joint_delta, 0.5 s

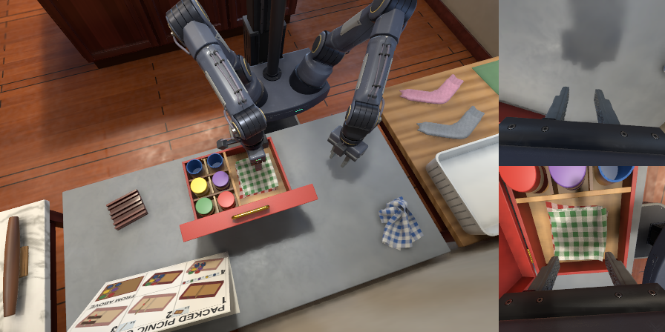R joints 6 13 13 97 -20 73 -77, 431 -236 961, 1 7 -100, -100 0 -1, 70. L joints -24 35 3 85 -24 63 -30, 511 45 923, 14 -4 -99, 91 41 11, 38. Torso joints 409. Base. Camera 758 -345 1730, -36 10 -93, 30 95 -2

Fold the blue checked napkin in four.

R499501500496501504500500 L607564471359529561432500 B500500500
